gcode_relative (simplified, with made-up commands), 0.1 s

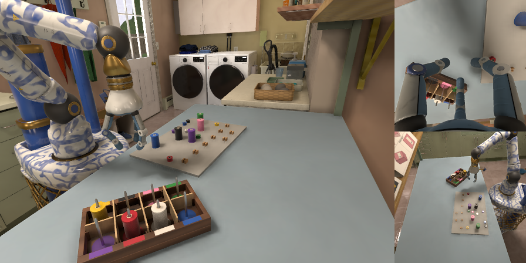R 406 9 112, 1 0 -100, 53 85 1, 47, tips 0 -31 146, 27 16 146, -27 16 146. Base. Camera 876 -316 365, -55 74 -39, 81 58 -5

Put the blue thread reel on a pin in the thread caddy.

G91 G1 X-9.2 Y17.8 Z-1.4 A-0.2 B-0.2 C3.7 S46.3
